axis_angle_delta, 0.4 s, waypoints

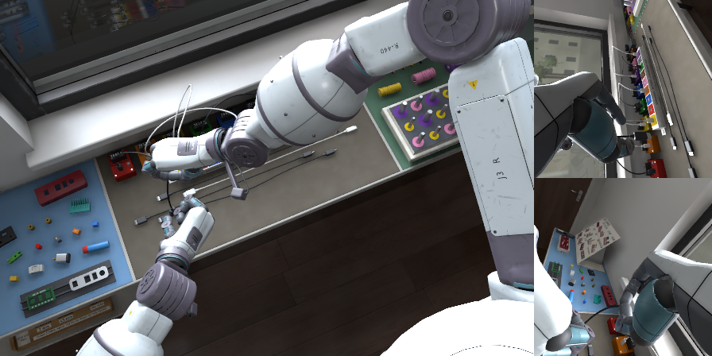R 613 191 269, 15 30 -94, 44 83 34, 0, tips 24 49 134, 28 65 136, 9 56 79. L 551 203 195, 71 24 -66, -39 92 -7, 14, tips 22 -34 153, 23 -82 155, 9 -54 93. Base. Camera 148 151 1299, 34 -14 -93, -39 -92 0

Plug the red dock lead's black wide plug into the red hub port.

right position: 0.0 0.0 0.0; thumb: 0.2 1.1 -0.7; index: 0.2 -1.0 -0.7; middle: 0.0 -0.1 0.1
left position: 0.3 -0.2 -0.4; rotation: 0.25 0.02 0.97 2.0; thumb: 0.0 0.1 0.0; index: 0.0 0.0 0.0; middle: 0.0 0.0 0.0
base: 0.0 0.0 0.0
